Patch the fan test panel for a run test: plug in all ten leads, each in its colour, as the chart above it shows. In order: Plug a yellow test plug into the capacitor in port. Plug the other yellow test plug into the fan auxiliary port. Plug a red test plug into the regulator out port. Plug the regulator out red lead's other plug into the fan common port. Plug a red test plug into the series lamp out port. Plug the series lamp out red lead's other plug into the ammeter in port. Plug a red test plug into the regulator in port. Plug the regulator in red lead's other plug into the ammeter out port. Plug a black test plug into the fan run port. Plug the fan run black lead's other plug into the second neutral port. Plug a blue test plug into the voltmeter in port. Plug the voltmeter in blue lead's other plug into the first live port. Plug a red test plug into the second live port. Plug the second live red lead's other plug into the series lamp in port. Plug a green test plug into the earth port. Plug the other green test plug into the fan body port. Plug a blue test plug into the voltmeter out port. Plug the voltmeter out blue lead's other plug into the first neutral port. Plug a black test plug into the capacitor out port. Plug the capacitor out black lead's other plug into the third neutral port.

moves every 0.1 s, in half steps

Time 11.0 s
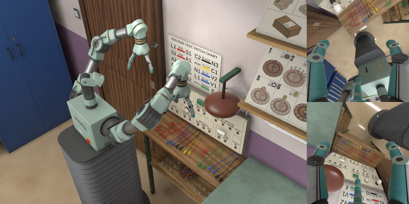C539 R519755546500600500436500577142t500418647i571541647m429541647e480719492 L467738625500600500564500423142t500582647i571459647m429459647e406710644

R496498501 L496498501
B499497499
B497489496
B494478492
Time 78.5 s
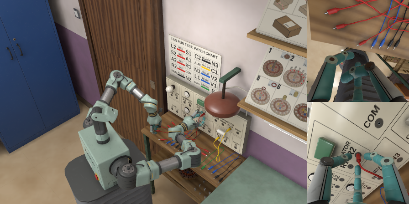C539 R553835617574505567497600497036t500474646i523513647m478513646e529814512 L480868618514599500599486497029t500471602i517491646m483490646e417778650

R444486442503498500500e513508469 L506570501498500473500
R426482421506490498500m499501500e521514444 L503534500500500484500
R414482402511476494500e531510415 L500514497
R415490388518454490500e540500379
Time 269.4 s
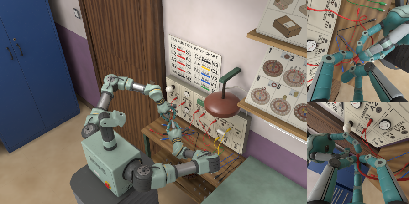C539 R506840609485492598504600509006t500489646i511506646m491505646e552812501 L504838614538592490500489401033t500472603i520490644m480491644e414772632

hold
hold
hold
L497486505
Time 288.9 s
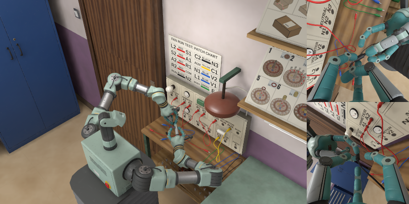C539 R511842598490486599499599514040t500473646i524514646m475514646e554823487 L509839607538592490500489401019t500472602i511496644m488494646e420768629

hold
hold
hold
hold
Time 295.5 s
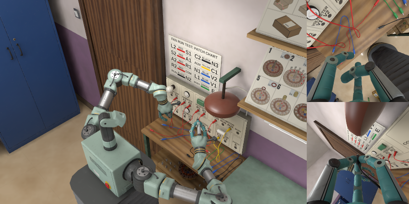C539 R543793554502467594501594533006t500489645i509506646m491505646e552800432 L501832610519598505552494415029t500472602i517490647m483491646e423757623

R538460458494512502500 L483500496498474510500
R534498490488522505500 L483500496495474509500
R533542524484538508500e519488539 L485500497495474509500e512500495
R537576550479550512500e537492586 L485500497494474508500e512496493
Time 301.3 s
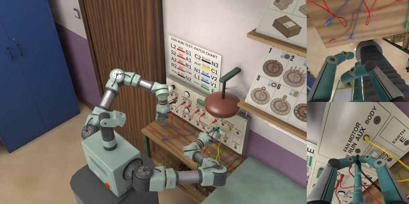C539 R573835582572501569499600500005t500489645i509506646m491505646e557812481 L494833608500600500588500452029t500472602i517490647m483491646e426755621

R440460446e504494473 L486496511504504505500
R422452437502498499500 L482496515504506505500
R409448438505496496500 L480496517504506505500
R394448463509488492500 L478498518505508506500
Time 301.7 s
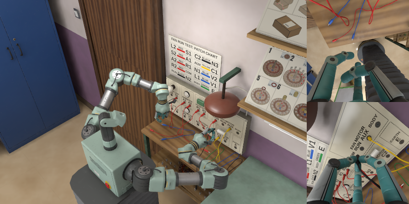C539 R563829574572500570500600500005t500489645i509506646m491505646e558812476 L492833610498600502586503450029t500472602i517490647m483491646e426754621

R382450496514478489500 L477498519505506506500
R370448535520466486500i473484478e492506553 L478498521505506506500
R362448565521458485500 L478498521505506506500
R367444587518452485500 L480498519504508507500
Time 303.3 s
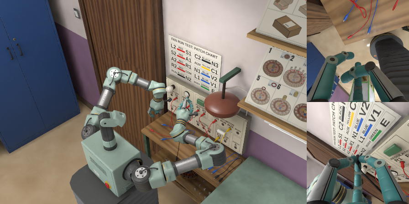C539 R530787600527476593507597523005t500489645i509506646m491505646e556785491 L480833622485598513577520439029t500472602i517490647m483491646e422751620

R499422498 L480498519504508507500e498514510
R499418498509500498500 L480498517504508507500
R497416497509500498500 L480498517505506506500
R497424497 L485496513504504505500
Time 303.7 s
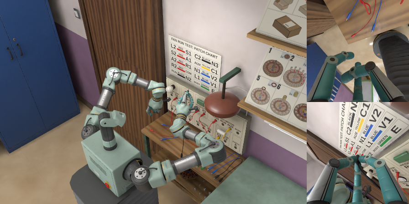C539 R530775600527472592508596527005t500489645i509506646m491505646e555778490 L477833625482597515574524437029t500472602i517490647m483491646e421752621

R497436497506500498500 L488498510504504505500
R497456497
L494498502
hold
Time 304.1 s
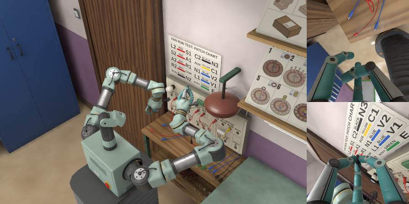C539 R530767600527469591509595529005t500489645i509506646m491505646e554774489 L476833627481597517572526436029t500472602i517490647m483491646e421752621

hold
hold
hold
hold
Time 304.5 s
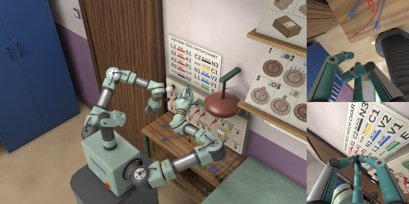C539 R530767600527469591509595530005t500489645i509506646m491505646e554774489 L475833627480597517572526436029t500472602i517490647m483491646e420752621

hold
hold
hold
hold
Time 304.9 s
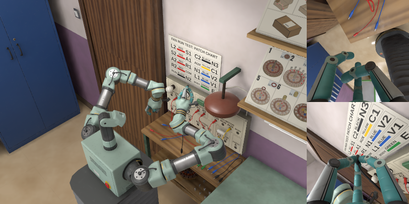C539 R530767600527469591509595530005t500489645i509506646m491505646e554774489 L475833627480597517572526436029t500472602i517490647m483491646e420752621

hold
hold
Rm525484479
hold
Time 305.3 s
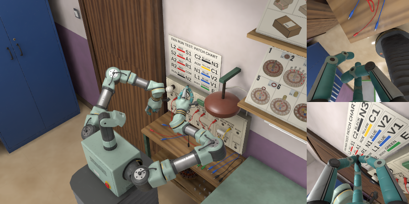C539 R530767600527469591509595530005t500489646i509506646m491505646e554774489 L475833627480597517572526436029t500472602i517490647m483491646e420752621

hold
hold
hold
hold
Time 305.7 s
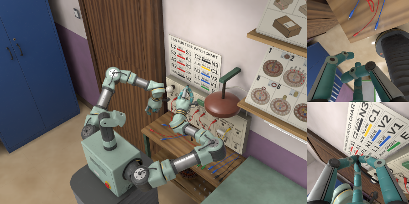C539 R530767600527469591509595530005t500489646i509506646m491505645e554774489 L475833627480597517572526436029t500472602i517490647m483491646e420752621

hold
hold
hold
hold
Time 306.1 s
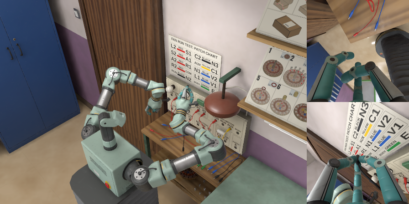C539 R530767600527469591509595530005t500489646i509506646m491505645e554774489 L475833627480597517572526436029t500472602i517490647m483491646e420752621

hold
hold
hold
hold
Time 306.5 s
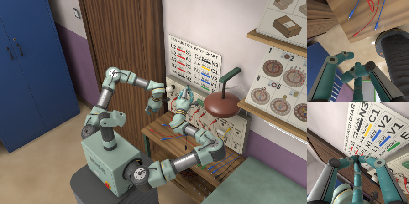C539 R530767600527469591509595530005t500489646i509506646m491505645e554774489 L475833627480597517572526436029t500472602i517490647m483491646e420752621

hold
hold
hold
hold
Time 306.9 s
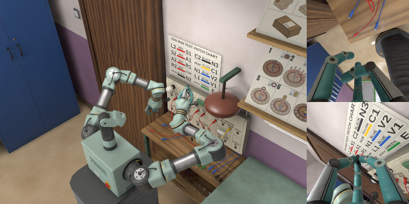C539 R530767600527469591509595530005t500489646i509506646m491505645e554774489 L475833627480597517572526436029t500472602i517490647m483491646e420752621

hold
hold
hold
hold
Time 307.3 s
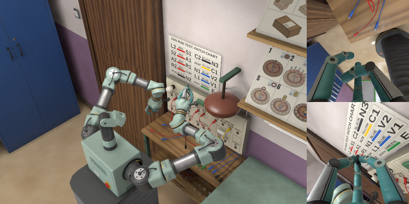C539 R530767600527469591509595530005t500489646i509506646m491505645e554774489 L475833627480597517572526436029t500472602i517490647m483491646e420752621

hold
hold
hold
hold
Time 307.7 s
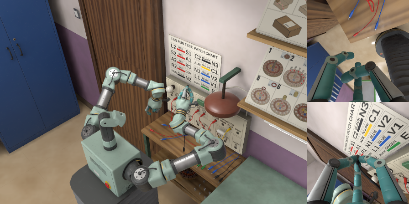C539 R530767600527469591509595530005t500489646i509506646m491505645e554774489 L475833627480597517572526436029t500472602i517490647m483491646e420752621

hold
hold
hold
hold
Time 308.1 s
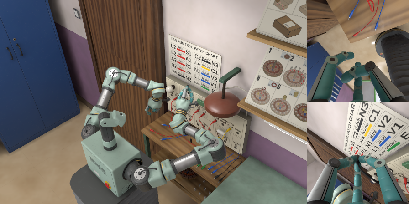C539 R530767600527469591509595530005t500489646i509506646m491505645e554774489 L475833627480597517572526436029t500472602i517490647m483491646e420752621

hold
hold
hold
hold
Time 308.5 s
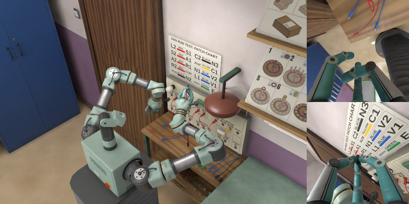C539 R530767600527469591509595530005t500489646i509506646m491505645e554774489 L475833627480597517572526436029t500472602i517490647m483491646e420752621

hold
hold
hold
hold
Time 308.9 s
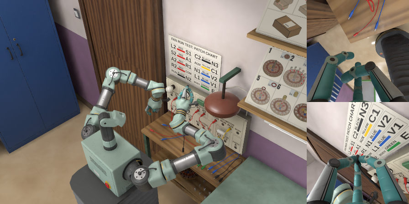C539 R530767600527469591509595530005t500489646i509506646m491505645e554774489 L475833627480597517572526436029t500472602i517490647m483491646e420752621

hold
hold
hold
hold
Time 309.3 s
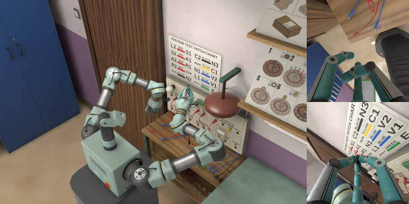C539 R530767600527469591509595530005t500489646i509506646m491505645e554774489 L475833627480597517572526436029t500472602i517490647m483491646e420752621

hold
hold
hold
hold
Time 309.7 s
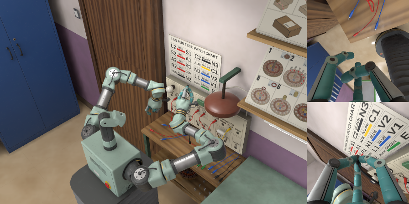C539 R530767600527469591509595530005t500489646i509506646m491505645e554774489 L475833627480597517572526436029t500472602i517490647m483491646e420752621

hold
hold
hold
hold
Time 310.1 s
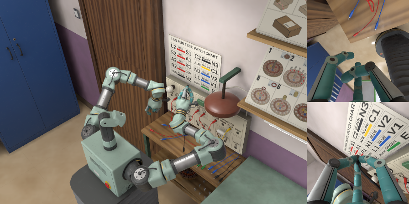C539 R530767600527469591509595530005t500489646i509506646m491505645e554774489 L475833627480597517572526436029t500472602i517490647m483491646e420752621

hold
hold
hold
hold
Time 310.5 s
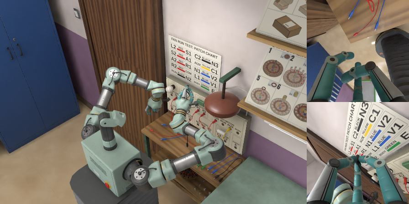C539 R530767600527469591509595530005t500489646i509506646m491505645e554774489 L475833627480597517572526436029t500472602i517490647m483491646e420752621

hold
hold
Ri472484477m525484480
hold
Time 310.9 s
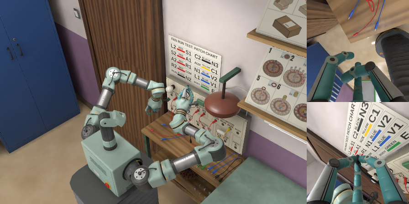C539 R530767600527469591509595530005t500489646i509506646m491505646e554774489 L475833627480597517572526436029t500472602i517490647m483491646e420752621

hold
hold
hold
hold
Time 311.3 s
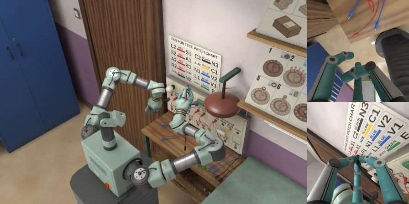C539 R530767600527469591509595530005t500489646i509506646m491505646e554774489 L475833627480597517572526436029t500472602i517490647m483491646e420752621

hold
hold
hold
hold
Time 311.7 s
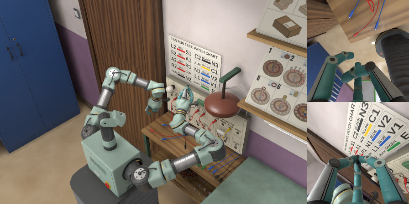C539 R530767600527469591509595530005t500489646i509506646m491505646e554774489 L475833627480597517572526436029t500472602i517490647m483491646e420752621

hold
hold
hold
hold
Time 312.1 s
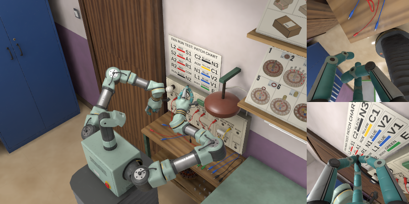C539 R530767600527469591509595530005t500489646i509506646m491505646e554774489 L475833627480597517572526436029t500472602i517490647m483491646e420752621

hold
hold
hold
R499506498
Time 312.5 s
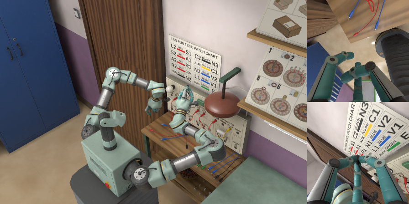C539 R530767600527469591509595530005t500489646i509506646m491505646e554774489 L475833627480597517572526436029t500472602i517490647m483491646e420752621

R499514498498500501500
R499526498
R497532497
R497530497497500500500
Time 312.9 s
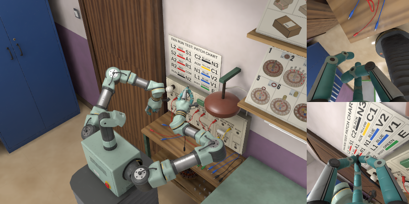C539 R530770600527470591509595529005t500489646i509506646m491505646e554776490 L475833627480597517572526436029t500472602i517490647m483491646e420752621

R497524497
R499514498497500500500
R497510500
R497508500
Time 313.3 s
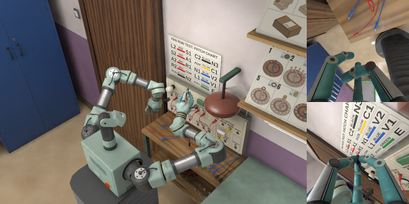C539 R530773600527471592509596528005t500489646i509506646m491505646e555778490 L475833627480597517572526436029t500472602i517490647m483491646e420752621

R499508498
R499506498
R497506497498500501500
R497506497
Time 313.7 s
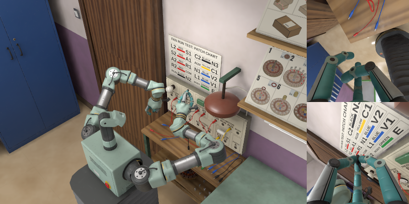C539 R530775600527471592509596527005t500489646i509506646m491505646e555779490 L475833627480597517572526436029t500472602i517490647m483491646e420752621

R497506497
R499506498
R499504498
R499506498
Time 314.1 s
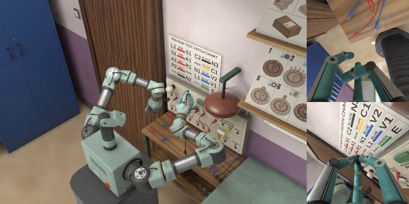C539 R530776600527472592508596527005t500489646i509506646m491505646e555780490 L475833627480597517572526436029t500472602i517490647m483491646e420752621

hold
R496504498
R496502498
hold
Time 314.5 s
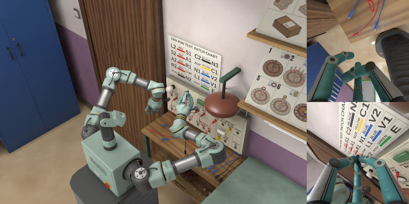C539 R530777600527472592508596527005t500489646i509506646m491505646e555781490 L475833627480597517572526436029t500472602i517490647m483491646e420752621

hold
R499498498
hold
hold
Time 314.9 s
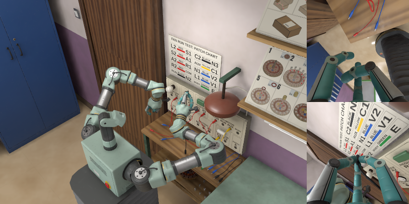C539 R530777600527472592508596527005t500489646i509506646m491505646e555781490 L475833627480597517572526436029t500472602i517490647m483491646e420752621

hold
hold
hold
hold
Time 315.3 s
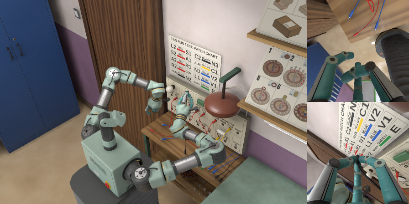C539 R530778600527472592508596527005t500489646i509506646m491505646e555781490 L475833627480597517572526436029t500472602i517490647m483491646e420752621

Ri473483477m525485480
hold
R499502496498502501500 L500498497
R504514489497508503500e500500503 L504496492497500497500
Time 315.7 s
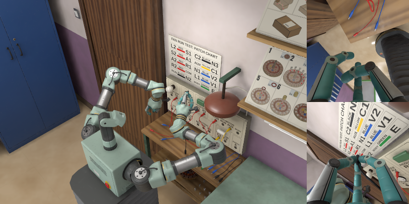C539 R530778600527472592508596527005t500489646i509505646m491505646e555781490 L475833627480597517572526436029t500472602i517490647m483491646e420752621

R512534477492516506500 L513496484495500494500
R524564460488526507500 L523496471491500489500
R535594445483534511500 L534498459489500486500
R546618433482540513500 L543498449486500483500
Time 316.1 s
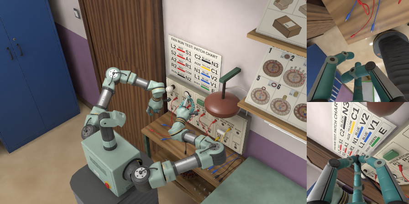C539 R533785596538478590507597521005t500489646i509505646m491505646e556784490 L478833624484598514573521435029t500472602i517490647m483491646e421752622

R552632425480542514500e509596490 L551498442485500482500
R554640421480542514500e507600484 L554498440483500480500
R556642420482540513500 L555496438481500480500
R558640423482536510500 L554498437481500480500
